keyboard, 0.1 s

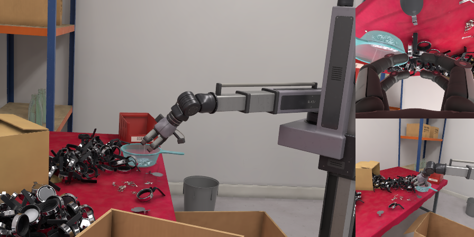R -82 499 1805, -59 78 22, -35 0 -94, 19, tips 18 -18 130, 18 18 131, -18 18 130, -18 -18 130. Camera 606, 1 20 98, 100 -7 0

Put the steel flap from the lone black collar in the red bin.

> f11
